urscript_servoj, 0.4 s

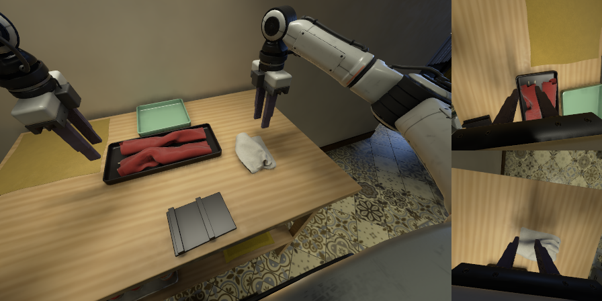R joints 84 41 -67 75 80 -107 -59, 550 -300 98, 0 1 -100, -100 0 0, 42. L joints 106 34 -97 81 -80 88 138, 553 179 128, 10 -5 -99, 99 2 10, 45. Torso joints 316. Base. Head -20 46. Camera 146 -28 436, 66 -24 -72, -34 -94 0
servoj([1.4602, 0.7241, -1.1628, 1.3078, 1.4048, -1.8689, -1.0317]) # right
rq_move(171) # right
servoj([1.8429, 0.5922, -1.6890, 1.4194, -1.3950, 1.5332, 2.4070]) # left
rq_move(165) # left
set_torso([0.316])
set_base([0.000, 0.000, 0.0000])
set_head([-0.3491, 0.7984])

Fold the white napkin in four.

servoj([1.4692, 0.7242, -1.1931, 1.2973, 1.4155, -1.8451, -0.8431]) # right
set_base([0.000, 0.000, 0.0001])
